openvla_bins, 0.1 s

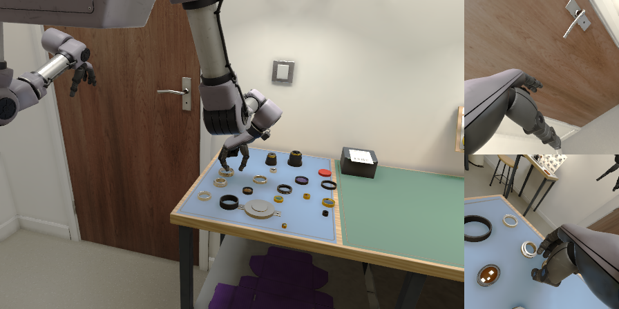R 7 45 1110, -4 91 41, -100 -6 2, 31, tips 15 24 124, 23 70 125, 5 71 125, -11 40 63, -27 38 57. L -557 -249 1186, -29 76 59, -24 54 -81, 96, tips 15 12 123, 26 -105 124, 5 -106 125, -16 -106 122, -40 -102 103. Base. Camera 544, 5 -91 -40

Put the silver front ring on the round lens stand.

128 128 128 128 128 128 66 128 129 128 128 128 128 128 127 128 128 128 128 128 128 128 128 128 128 128 128 128 255 128 128 128 128 128 128 128 128 128 128 128 128 128 128 128 128 128 128
